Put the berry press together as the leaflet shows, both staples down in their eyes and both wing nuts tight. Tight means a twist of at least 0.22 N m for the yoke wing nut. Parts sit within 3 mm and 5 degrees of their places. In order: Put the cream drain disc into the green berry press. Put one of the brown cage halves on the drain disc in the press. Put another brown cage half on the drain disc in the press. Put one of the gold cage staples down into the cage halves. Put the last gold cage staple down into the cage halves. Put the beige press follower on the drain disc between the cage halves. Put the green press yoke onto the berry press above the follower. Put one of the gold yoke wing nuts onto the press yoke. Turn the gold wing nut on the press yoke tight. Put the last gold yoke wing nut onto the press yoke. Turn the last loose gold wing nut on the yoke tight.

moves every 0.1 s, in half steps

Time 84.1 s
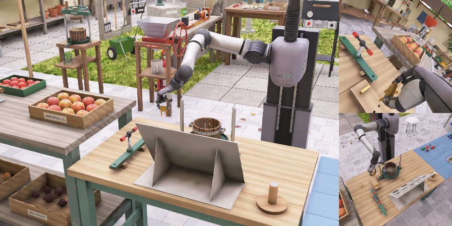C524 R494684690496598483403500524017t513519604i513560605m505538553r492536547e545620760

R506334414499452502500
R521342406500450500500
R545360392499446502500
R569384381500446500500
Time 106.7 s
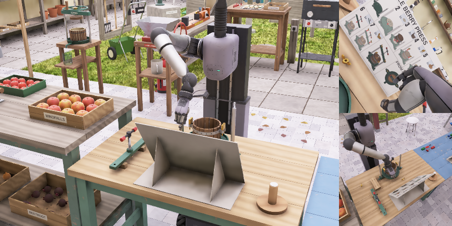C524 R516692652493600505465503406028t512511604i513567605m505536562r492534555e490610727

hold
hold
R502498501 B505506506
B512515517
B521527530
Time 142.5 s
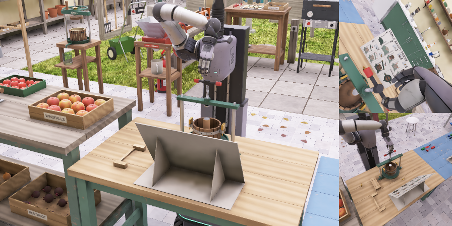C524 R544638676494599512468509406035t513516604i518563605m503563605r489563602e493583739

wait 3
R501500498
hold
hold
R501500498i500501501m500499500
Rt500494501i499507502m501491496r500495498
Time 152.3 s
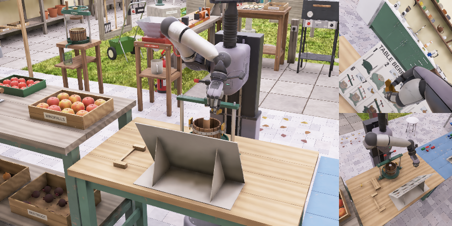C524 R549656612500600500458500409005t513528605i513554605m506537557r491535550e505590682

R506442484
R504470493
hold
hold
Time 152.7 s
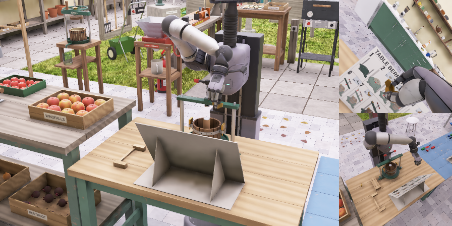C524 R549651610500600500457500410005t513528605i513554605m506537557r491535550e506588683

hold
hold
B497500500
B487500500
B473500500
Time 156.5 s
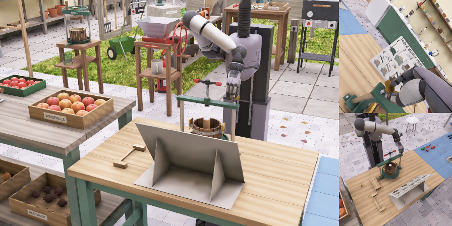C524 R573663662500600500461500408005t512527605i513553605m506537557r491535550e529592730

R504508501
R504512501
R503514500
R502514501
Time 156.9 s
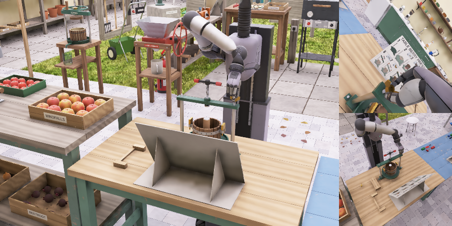C524 R574665662500600500461500408005t512527605i513553605m506537557r491535550e529592730

R502514501
R502514501
R502514501
R502512501
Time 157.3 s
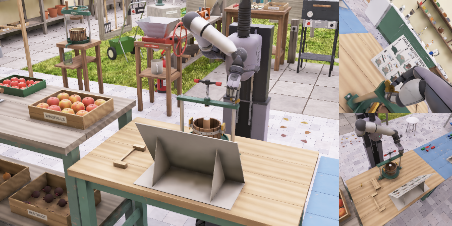C524 R574667662500600500461500408005t512527605i513553605m506537557r491535550e530593729

R502508501
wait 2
Rt501503499i501496499
Rt500501500i500499500
Rt500499500i500501500
Rt500497500i500502500
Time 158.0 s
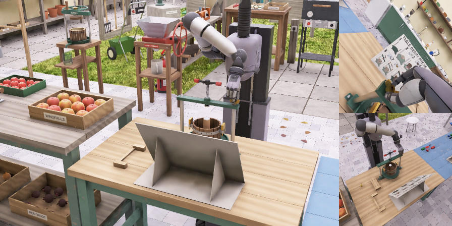C524 R574668662500600500461500408006t512527605i513555605m506537557r491535550e530593728

Rt500496500i500503500
Rt500495500i500504500
Rt500487500i499511500m500500503r500499502
Ri500508500m500500504r500499504
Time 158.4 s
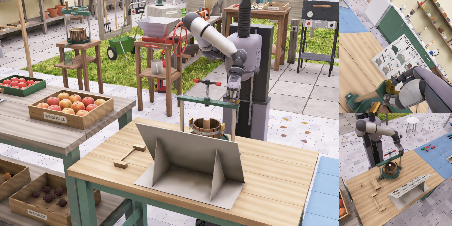C524 R574669662500600500461500408016t512520605i513561605m506537557r491534551e530593728

Rm500500504
Rm500500503r500500503
Ri500501500
hold
R501498498
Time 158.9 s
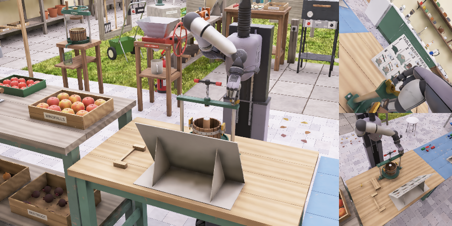C524 R574669662500600500461500408027t512512605i513566605m506536562r491534555e530593728

R500490490
R501480483
R507480479
R514486480
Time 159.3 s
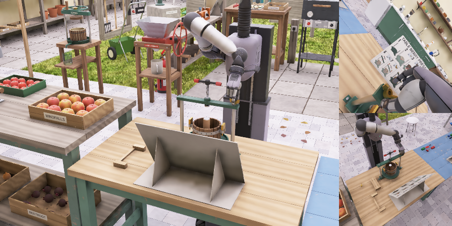C524 R574666660500600500461500408027t512512605i513566605m506536562r491534555e530593728

R520494475
R521498468497500500500
R512498458
R497498453
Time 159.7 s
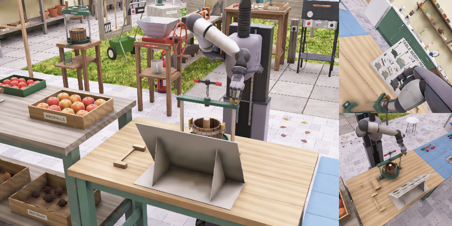C524 R576666655500600499461499408027t512512605i513566605m506536562r491534555e533594725

R479498459
R464500468500500500500t501502500
R454500483
R450500498t501505499
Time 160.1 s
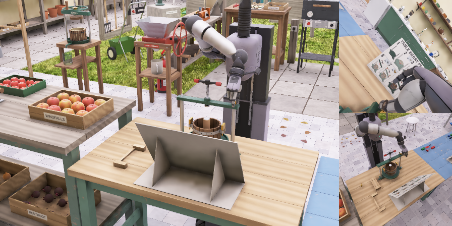C524 R572666650500600499461500408030t514508605i513566605m506536562r491534555e532596724

R453500516
R461500532t498505499
R474500544t497504500
R491500552t496502500
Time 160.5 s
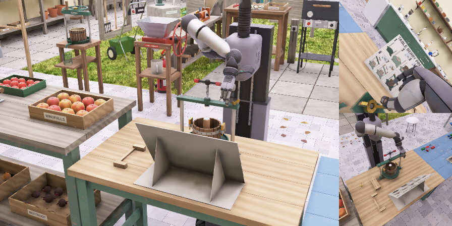C524 R566666654500600499461499408022t515516604i513566605m506536562r491534555e527595728

R511500550t495499500
R527500546t496496500
R541500531t497495501
R551500516t498494501
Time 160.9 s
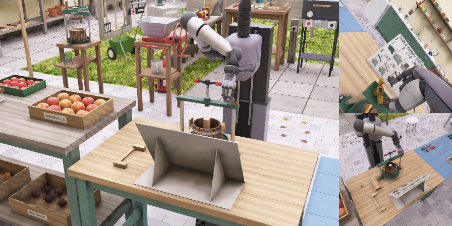C524 R569666660500600499461499408023t510516604i513566605m506536562r491534555e526593730

R554500498t500494501
R549500481t501495500
R538500466t503495500
R524500455
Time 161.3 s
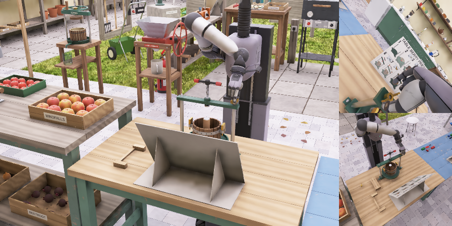C524 R576666658500600500461500408029t509510604i513566605m506536562r491534555e532593727

R507498451t505499500
R488498451
R471500460t505503501
R458500473t504505501
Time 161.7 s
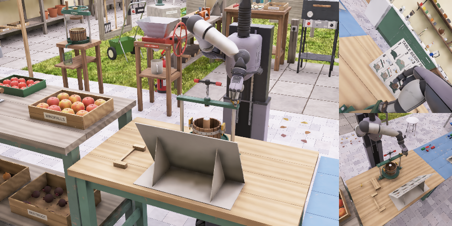C524 R575666652500600500461500408033t512506604i513566605m506536562r491534555e533596724

R451500491t503507500
R450500508t501508500
R457500524t499508500
R467500540t497506500
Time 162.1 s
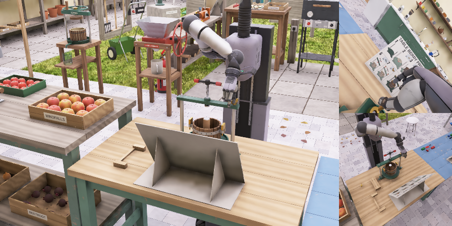C524 R568666652500600499461499408025t518513605i513566605m506536562r491534555e529596726

R483500549t495504499
R501500552t494501499
R520500548t494498500
R535500539t495495500
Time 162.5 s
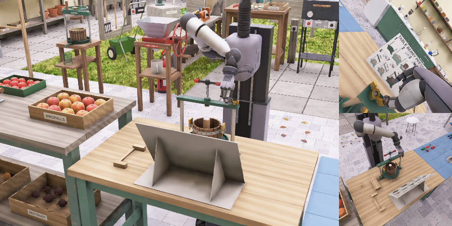C524 R566666658500600499461499408020t513519604i513566605m506536562r491534555e526594730

R548500524t497494500
R553500508t499493500
R551500488t500493500
R546500473t502494501
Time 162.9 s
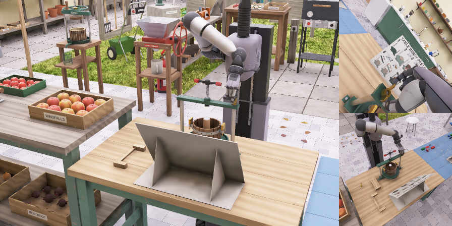C524 R574667660500600499461499408026t509512604i513566605m506536562r491534555e530593729

R530500460t503495501
R515500453t504497501
R494498454t505500500
R478500461t505502500
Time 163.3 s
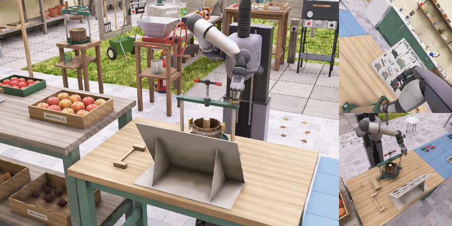C524 R576667653500600500461500408033t511506604i513566605m506536562r491534555e534595725

R470500473t505504500
R470500486t504506500
R478498495t502508500
Rt500509500
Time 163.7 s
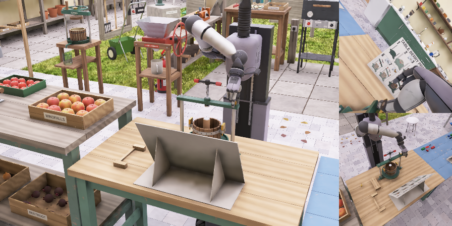C524 R572667651500600500461500408031t516508605i513566605m506536562r491534555e532596724

Rt498509500
Rt497508500
Rt496506500
hold
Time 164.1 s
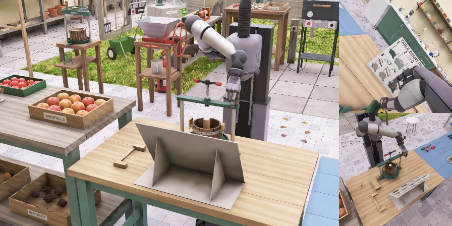C524 R572667651500600499461499408025t515513605i513566605m506536562r491534555e531596725

Rt496504499
R498500499t496503499
R491500498t496502499
R483500499
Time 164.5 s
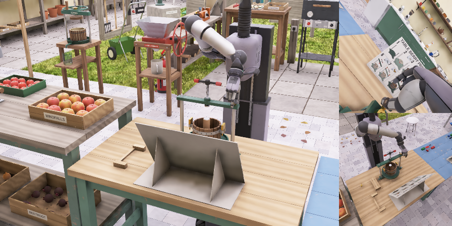C524 R571667651500600499461499408024t513514604i513566605m506536562r491534555e531596725

R469500506t497501500
R465500518t497500500
R469500531t496500500
R480500543t496499500
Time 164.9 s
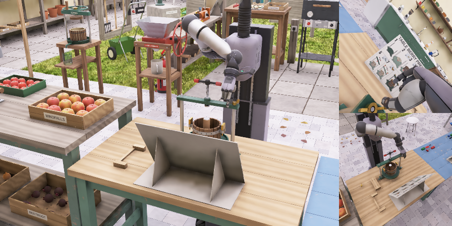C524 R566667653500600499461499408023t512516604i513566605m506536562r491534555e528596727

R498500550t497497500
R516500550
R533500542t498495500
R544498528t499495500
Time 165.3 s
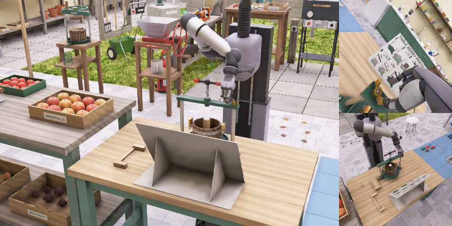C524 R567667659500600499461499408023t510516604i513566605m506536562r491534555e526593730

R551500511t500494500
R552500494t502495500
R547500474t503496500
R536500462
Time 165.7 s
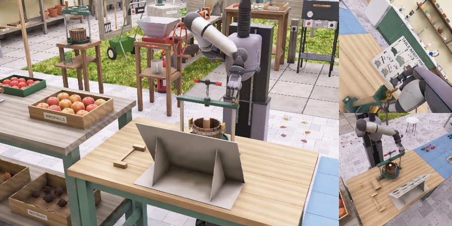C524 R574667660500600499461499408028t509511604i513566605m506536562r491534555e531593728

R518498453t504498501
R501498452t505499501
R483498455t505502501
R468500463t505504500
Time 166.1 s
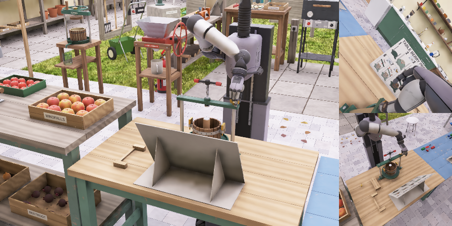C524 R575667652500600500461500408033t512506605i513566605m506536562r491534555e534595724

R457500477t504506500
R451500493t502507500
R451500512t500508500
R457500530t498508500
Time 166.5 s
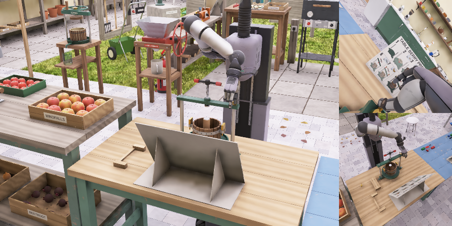C524 R569667651500600499461500408028t518511605i513566605m506536562r491534555e530596725

R470500543t496507499
R486500551t495504499
R506500552t494500499
R526500547t495497500
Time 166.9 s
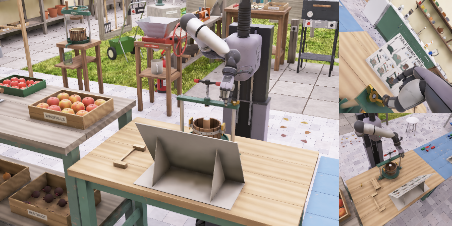C524 R566667658500600499461499408020t514519603i513566605m506536562r491534555e526594730

R542500534t496495501
R550500521t497493501
R553500502t499493501
R550500484t501493500
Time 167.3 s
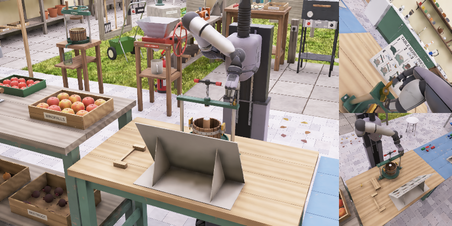C524 R572667661500600499461499408024t509515604i513566605m506536562r491534555e529593729

R539500468t502494500
R526500456t503496500
R506500448t504498500
R488500449t505500501
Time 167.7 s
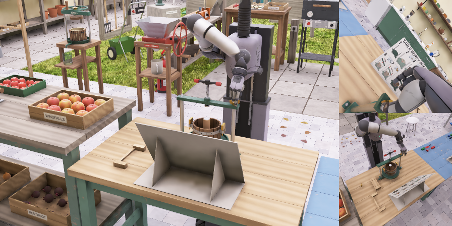C524 R576667654500600500461500408032t509507604i513566605m506536562r491534555e533594725

R469502459t505502501
R455500473t505505501
R442500489t504509500
R439500499t501511500
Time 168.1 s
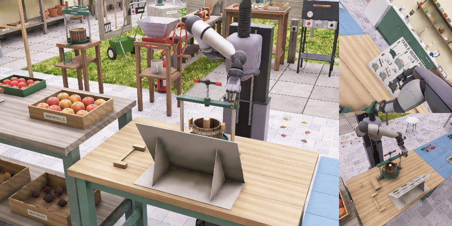C524 R571667651500600500461500408036t520502605i513566605m506536562r491534555e532596724

R449502502t497513500
Rt494515500
Rt490517500
Rt487520499
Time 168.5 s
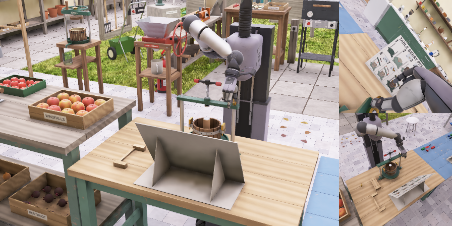C524 R568667651501600499461500408037t529502604i513566605m506536562r491534555e528596726

Rt485522499
Rt483523499
Rt482524498
Rt481525497
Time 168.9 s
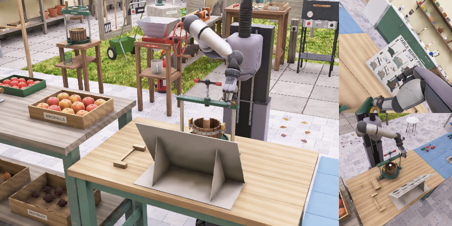C524 R568667651500600499461500408035t527504604i513566605m506536562r491534555e528596726

Rt480526497
R477500494t479527496
Rt479527495
Rt479528495
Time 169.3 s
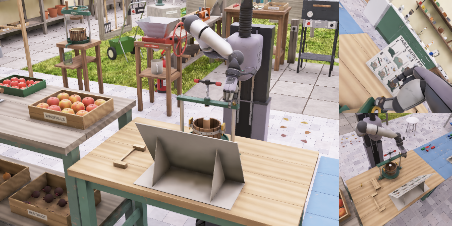C524 R569667652501600499461500408032t524507604i513566605m506536562r491534555e529596726

Rt480528494
Rt478521496i500499500
R486502491t487512499i500495500
R507502488t491521497i502483497m500500498r500500498
